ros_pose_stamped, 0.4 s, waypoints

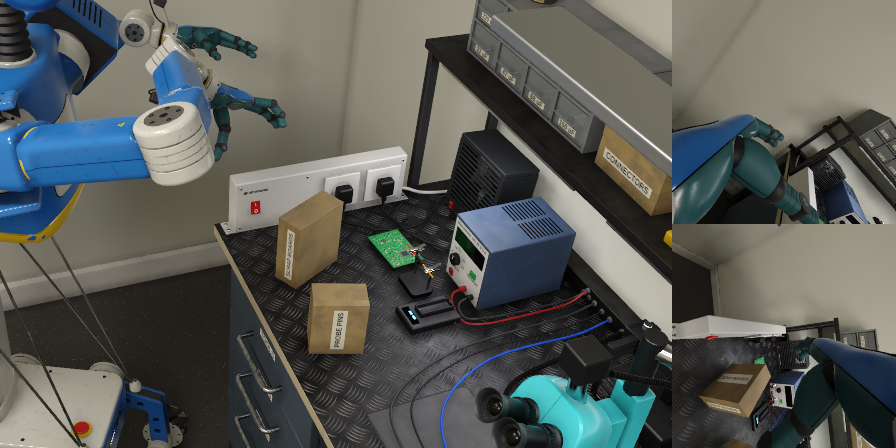R 460 52 1060, 43 -32 -84, 60 80 0, 96, tips 15 -36 106, 21 130 107, 4 130 108. L 377 433 1051, 81 -58 -7, -56 -80 21, 96, tips 15 12 123, 21 -106 124, 4 -106 125. Base. Camera 613 -1407 2008, 1 80 -60, 99 5 9
right_pose: {position: {x: 0.4598, y: 0.0520, z: 1.0602}, orientation: {x: 0.303, y: 0.911, z: -0.087, w: 0.267}}
right_gripper: {position: 0.0960}
right_thumb: {thumb_x: 0.0153, thumb_y: -0.0360, thumb_z: 0.1064}
right_index: {index_x: 0.0206, index_y: 0.1298, index_z: 0.1068}
right_middle: {middle_x: 0.0041, middle_y: 0.1305, middle_z: 0.1079}
left_pose: {position: {x: 0.3766, y: 0.4332, z: 1.0508}, orientation: {x: 0.718, y: -0.150, z: 0.622, w: 0.275}}
left_gripper: {position: 0.0960}
left_thumb: {thumb_x: 0.0151, thumb_y: 0.0119, thumb_z: 0.1231}
left_index: {index_x: 0.0212, index_y: -0.1056, index_z: 0.1243}
left_middle: {middle_x: 0.0041, middle_y: -0.1062, middle_z: 0.1253}
base: {forward: 0.0000, left: 0.0000, turn_left: 0.000}

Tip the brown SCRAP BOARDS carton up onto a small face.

finished: true
